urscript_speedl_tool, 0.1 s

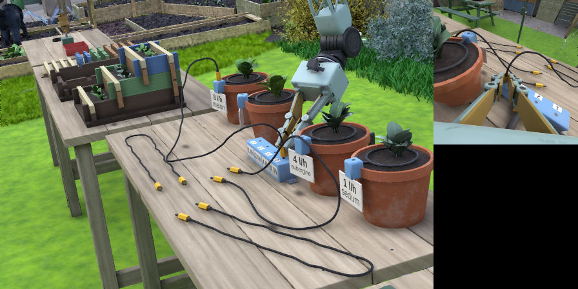R 106 602 1616, -54 56 -62, -75 0 66, 13. Base. Camera 686, -4 34 94, 99 12 0

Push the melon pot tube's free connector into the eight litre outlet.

speedl(in_tool([-0.024, 0.007, 0.019, 0.00, 0.00, 0.00]), a=5)
rq_move(255)
set_base([0.000, 0.000, 0.00])
